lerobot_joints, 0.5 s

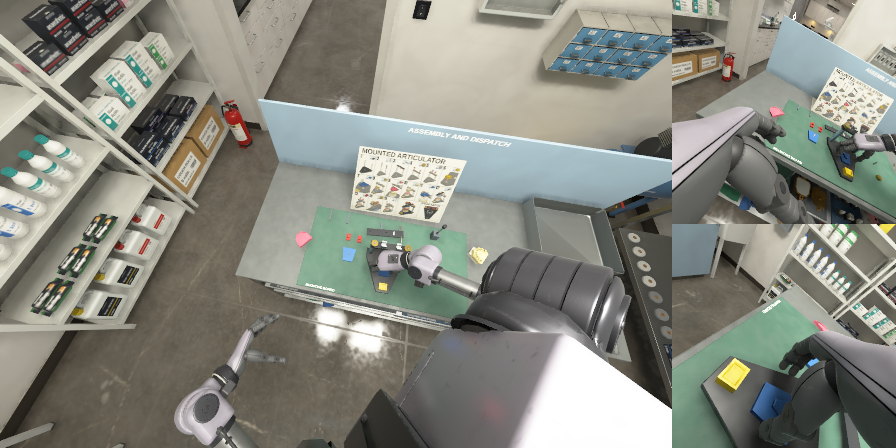R joints -42 23 107 48 -33 -48, 191 -319 55, 2 0 -100, 83 56 1, 68, tips 15 5 125, 24 88 126, 5 88 126, -11 40 66, -27 38 59. L joints -14 6 120 60 -90 8, 298 94 244, -50 -67 -55, -86 47 21, 96, tips 15 12 123, 26 -105 124, 5 -106 125, -16 -106 122, -40 -102 103. Torso joints 752. Base. Head -48 66. Camera 200 -44 962, 27 -30 -91, -74 -67 0
{"right_j1.pos": -41.9, "right_j2.pos": 22.8, "right_j3.pos": 106.9, "right_j4.pos": 48.2, "right_j5.pos": -32.5, "right_j6.pos": -47.5, "right_grip.pos": 71, "right_thumb_x.pos": 15.4, "right_thumb_y.pos": 5.0, "right_thumb_z.pos": 124.5, "right_index_x.pos": 24.2, "right_index_y.pos": 88.1, "right_index_z.pos": 125.6, "right_middle_x.pos": 5.0, "right_middle_y.pos": 88.4, "right_middle_z.pos": 125.7, "right_ring_x.pos": -11.3, "right_ring_y.pos": 39.8, "right_ring_z.pos": 65.6, "right_little_x.pos": -27.1, "right_little_y.pos": 37.6, "right_little_z.pos": 59.1, "left_j1.pos": -14.0, "left_j2.pos": 5.9, "left_j3.pos": 119.9, "left_j4.pos": 60.0, "left_j5.pos": -90.1, "left_j6.pos": 7.8, "left_grip.pos": 100, "left_thumb_x.pos": 15.0, "left_thumb_y.pos": 12.0, "left_thumb_z.pos": 123.1, "left_index_x.pos": 25.9, "left_index_y.pos": -105.5, "left_index_z.pos": 124.4, "left_middle_x.pos": 5.0, "left_middle_y.pos": -106.2, "left_middle_z.pos": 125.3, "left_ring_x.pos": -16.1, "left_ring_y.pos": -106.3, "left_ring_z.pos": 121.7, "left_little_x.pos": -39.7, "left_little_y.pos": -102.0, "left_little_z.pos": 103.2, "t1.pos": 752.3, "forward.pos": 0.0, "left.pos": 0.0, "turn_left.pos": 0.0, "pan.pos": -48.0, "tilt.pos": 66.0}

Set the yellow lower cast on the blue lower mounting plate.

{"right_j1.pos": -50.9, "right_j2.pos": 31.1, "right_j3.pos": 122.1, "right_j4.pos": 38.3, "right_j5.pos": -32.8, "right_j6.pos": -28.9, "right_grip.pos": 71, "right_thumb_x.pos": 15.3, "right_thumb_y.pos": 4.6, "right_thumb_z.pos": 124.5, "right_index_x.pos": 24.6, "right_index_y.pos": 88.3, "right_index_z.pos": 125.6, "right_middle_x.pos": 5.0, "right_middle_y.pos": 88.6, "right_middle_z.pos": 125.8, "right_ring_x.pos": -11.5, "right_ring_y.pos": 40.5, "right_ring_z.pos": 65.4, "right_little_x.pos": -27.2, "right_little_y.pos": 37.9, "right_little_z.pos": 59.1, "left_j1.pos": -14.0, "left_j2.pos": 5.9, "left_j3.pos": 119.9, "left_j4.pos": 60.0, "left_j5.pos": -90.1, "left_j6.pos": 7.8, "left_grip.pos": 100, "left_thumb_x.pos": 15.0, "left_thumb_y.pos": 11.9, "left_thumb_z.pos": 123.1, "left_index_x.pos": 25.9, "left_index_y.pos": -105.4, "left_index_z.pos": 124.4, "left_middle_x.pos": 5.0, "left_middle_y.pos": -106.2, "left_middle_z.pos": 125.3, "left_ring_x.pos": -16.1, "left_ring_y.pos": -106.3, "left_ring_z.pos": 121.7, "left_little_x.pos": -39.7, "left_little_y.pos": -102.0, "left_little_z.pos": 103.2, "t1.pos": 752.3, "forward.pos": -0.1, "left.pos": -0.1, "turn_left.pos": 0.0, "pan.pos": -48.0, "tilt.pos": 66.0}
